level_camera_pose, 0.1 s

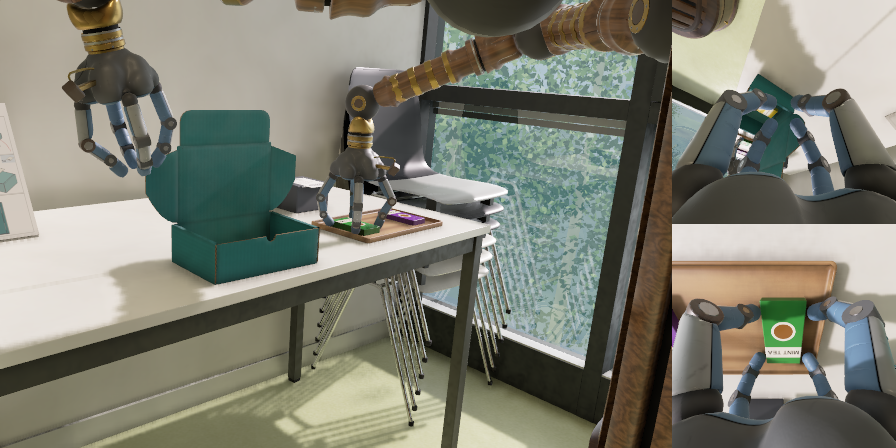R 67 362 1479, 0 100 0, -100 0 -2, 95, tips 0 -57 179, 57 0 179, 0 58 178, -57 0 179. L -315 173 1023, 19 96 18, -81 26 -52, 36, tips 0 28 179, 28 0 179, 0 -28 179, -27 0 179. Base. Camera 1128, 2 24 97, 100 -6 0
R517591620500600500400500498095t500500500i500500500m500500500r500500500 L421543506519596518419526448036t500500500i500500500m500500500r500500500 B500500500

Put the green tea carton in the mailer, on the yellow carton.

R517591620500600500400500498087t500505500i495500500m500496500r505500500
